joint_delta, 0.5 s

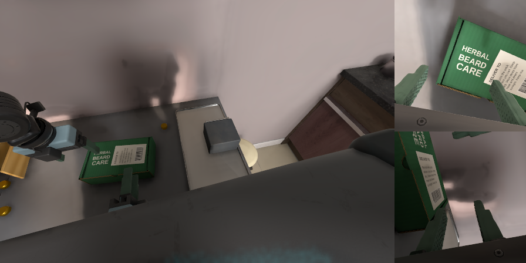R joints 48 -11 -97 98 -61 -108 -13, 334 132 932, 100 -4 -8, 8 -1 100, 40. L joints 114 62 -99 122 80 -79 61, 437 283 948, 14 0 -99, 0 -100 0, 90. Torso joints 451. Base. Head -14 56. Camera 158 -19 1353, 55 -14 -83, -25 -97 0

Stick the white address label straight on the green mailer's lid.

R492495496509490491488500 L505537503497509498459500 B500500500
